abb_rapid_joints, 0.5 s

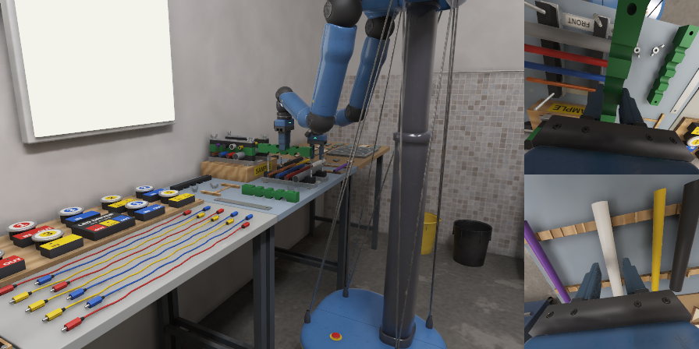R joints 34 14 76 0 -89 55, 443 -462 61, 0 0 -100, 100 1 0, 40. L joints -38 13 98 0 -111 38, 419 -46 179, 0 0 -100, -1 100 0, 30. Torso joints 805. Base. Camera -359 1423 456, 51 -83 -23, -86 -52 -1
T_ROB_R: MoveAbsJ [34.2,13.7,75.6,-0.1,-89.3,55.4], vmax, fine, tool0;
T_ROB_R: g_MoveTo 39.6;
T_ROB_L: MoveAbsJ [-37.7,13.1,97.7,-0.3,-111.0,38.4], vmax, fine, tool0;
T_ROB_L: g_MoveTo 29.8;
Set_torso [805.0];
Set_base [0.0,0.0,0.0];

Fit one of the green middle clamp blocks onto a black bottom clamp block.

T_ROB_R: MoveAbsJ [34.1,13.6,75.7,-0.1,-89.4,55.4], vmax, fine, tool0;
T_ROB_L: MoveAbsJ [-42.2,17.4,88.8,-0.1,-106.3,42.4], vmax, fine, tool0;
T_ROB_L: g_MoveTo 0.0;
Set_base [0.0,-0.1,0.0];
